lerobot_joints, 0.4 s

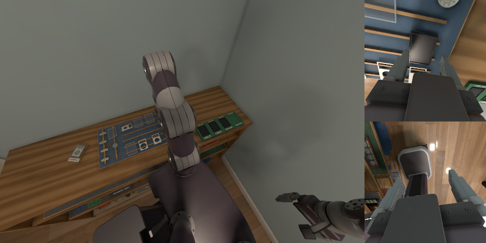R joints -3 -6 17 130 0 38 3, 302 -174 193, 0 0 -100, 0 -100 0, 94. L joints 80 20 31 108 2 22 1, 118 514 59, 1 -1 -100, 99 -13 1, 64. Torso joints 737. Base. Head 59 56. Camera -24 62 740, 29 47 -83, 85 -52 0
{"right_j1.pos": -3.2, "right_j2.pos": -6.1, "right_j3.pos": 17.4, "right_j4.pos": 130.4, "right_j5.pos": 0.1, "right_j6.pos": 38.4, "right_j7.pos": 3.1, "right_grip.pos": 100, "left_j1.pos": 80.3, "left_j2.pos": 19.5, "left_j3.pos": 31.5, "left_j4.pos": 107.5, "left_j5.pos": 1.6, "left_j6.pos": 21.7, "left_j7.pos": 0.5, "left_grip.pos": 69, "t1.pos": 736.7, "forward.pos": 0.0, "left.pos": 0.0, "turn_left.pos": 0.0, "pan.pos": 58.7, "tilt.pos": 56.3}

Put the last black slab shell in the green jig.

{"right_j1.pos": -3.2, "right_j2.pos": -6.1, "right_j3.pos": 17.4, "right_j4.pos": 130.4, "right_j5.pos": 0.0, "right_j6.pos": 38.4, "right_j7.pos": 3.2, "right_grip.pos": 100, "left_j1.pos": 81.5, "left_j2.pos": 21.3, "left_j3.pos": 32.1, "left_j4.pos": 106.3, "left_j5.pos": 0.2, "left_j6.pos": 20.3, "left_j7.pos": 0.6, "left_grip.pos": 69, "t1.pos": 736.7, "forward.pos": -0.2, "left.pos": 0.0, "turn_left.pos": 0.0, "pan.pos": 58.6, "tilt.pos": 56.3}
